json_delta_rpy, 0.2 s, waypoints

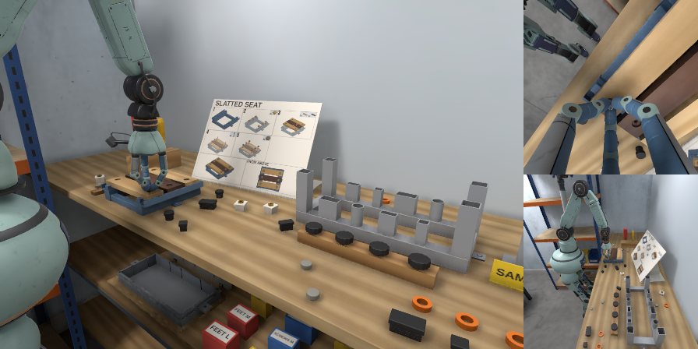R 325 15 72, -5 4 -100, 98 18 -5, 4, tips 0 -10 146, 9 5 146, -9 5 146. Base. Camera -114 -726 354, 74 60 -30, 62 -78 -2

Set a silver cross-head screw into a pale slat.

{"arm": {"position": {"x": 0.1, "y": 0.1, "z": -1.2}, "rotation": {"roll": 0.4, "pitch": 0.7, "yaw": 0.0}, "grip": 0.00, "thumb": {"thumb_x": 0.0, "thumb_y": 0.5, "thumb_z": -0.5}, "index": {"index_x": -1.0, "index_y": -1.0, "index_z": -0.5}, "middle": {"middle_x": 1.0, "middle_y": -0.5, "middle_z": -0.5}}, "base": {"forward": 0.0, "left": -0.2, "turn_left": 0.0}}
